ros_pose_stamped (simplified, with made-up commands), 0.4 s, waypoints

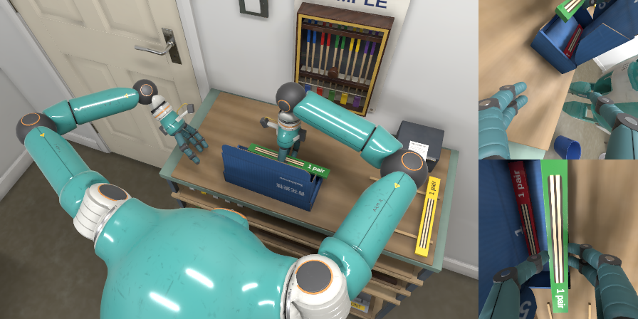R 440 -50 949, -9 -1 -100, 99 -6 -9, 25, tips 0 -21 145, 12 21 146, -12 20 146. L 382 212 931, -21 -71 -67, -76 -32 57, 97, tips 0 58 145, 12 -56 147, -12 -56 147. Base. Camera -128 -234 1855, 48 29 -83, 39 -92 -9
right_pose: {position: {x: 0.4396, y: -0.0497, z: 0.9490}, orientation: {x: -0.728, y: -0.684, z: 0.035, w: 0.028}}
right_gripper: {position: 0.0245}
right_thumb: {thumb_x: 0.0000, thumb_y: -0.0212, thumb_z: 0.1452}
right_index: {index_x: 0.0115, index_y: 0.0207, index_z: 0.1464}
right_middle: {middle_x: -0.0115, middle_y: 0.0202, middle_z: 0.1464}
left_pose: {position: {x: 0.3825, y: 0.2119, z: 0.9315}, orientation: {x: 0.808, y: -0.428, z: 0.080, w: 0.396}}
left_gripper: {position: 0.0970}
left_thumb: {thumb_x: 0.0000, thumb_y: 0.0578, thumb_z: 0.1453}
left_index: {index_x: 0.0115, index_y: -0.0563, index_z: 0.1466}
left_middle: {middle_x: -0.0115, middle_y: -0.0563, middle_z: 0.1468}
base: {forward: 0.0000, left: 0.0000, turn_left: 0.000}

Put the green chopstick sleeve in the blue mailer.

right_pose: {position: {x: 0.4258, y: -0.0207, z: 0.9446}, orientation: {x: -0.728, y: -0.684, z: 0.031, w: 0.030}}
right_gripper: {position: 0.0097}
right_thumb: {thumb_x: 0.0000, thumb_y: -0.0094, thumb_z: 0.1411}
right_index: {index_x: 0.0115, index_y: 0.0110, index_z: 0.1435}
right_middle: {middle_x: -0.0115, middle_y: 0.0097, middle_z: 0.1428}
left_gripper: {position: 0.0973}
left_thumb: {thumb_x: 0.0000, thumb_y: 0.0575, thumb_z: 0.1452}
left_index: {index_x: 0.0115, index_y: -0.0566, index_z: 0.1466}
left_middle: {middle_x: -0.0115, middle_y: -0.0564, middle_z: 0.1465}
